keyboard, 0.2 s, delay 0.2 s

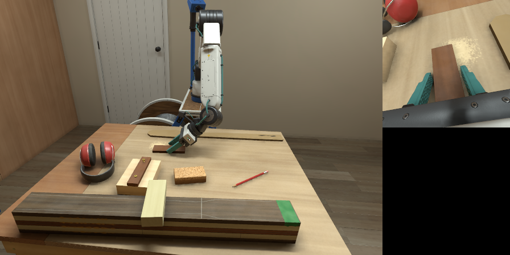R -86 491 884, -77 64 2, 3 1 100, 56. Camera 508, 0 41 91, 100 -1 0

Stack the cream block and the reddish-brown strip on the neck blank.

> r3 x17
